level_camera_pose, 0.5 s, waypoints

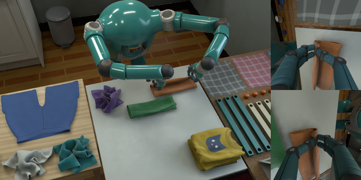R 147 1154 944, -13 90 42, -25 -44 86, 0, tips 0 -7 144, 12 10 146, -12 10 146. L 363 1156 1007, -12 90 42, 25 44 -86, 0, tips 0 7 143, 12 -10 145, -12 -10 146. Base. Camera 1993, 2 79 61, 100 -2 0
R537788486487590542475456586000t500500500i500500500m500500500 L591789502488590542525544414000t500500500i500500500m500500500 B500500500

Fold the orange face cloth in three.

R538792481484582555477443579000t500509496i500490496m500492497 L592793497484582555523557421000t500493497i500507497m500508497
